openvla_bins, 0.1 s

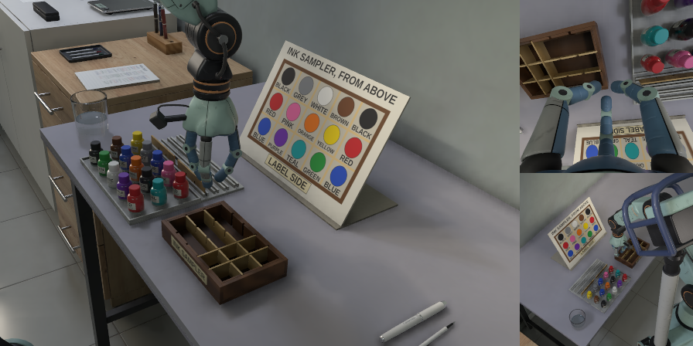R -88 5 968, -6 88 46, 11 -45 88, 18, tips 0 -17 146, 14 8 147, -15 8 147. Base. Camera 1343, 4 -86 -51

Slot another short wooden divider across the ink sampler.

124 122 139 126 148 140 32 128 128 128 128 128 128 128 128 128 128 128 128
